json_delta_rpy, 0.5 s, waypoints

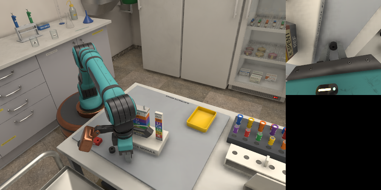R 1007 -88 26, 0 0 -100, 91 -43 0, 24. Camera 1478 -254 649, -72 38 -58, 50 86 -7

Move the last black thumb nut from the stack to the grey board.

{"arm": {"position": {"x": -0.5, "y": 0.7, "z": -0.3}, "rotation": {"roll": 0.0, "pitch": 0.0, "yaw": 0.1}, "grip": 0.33}}
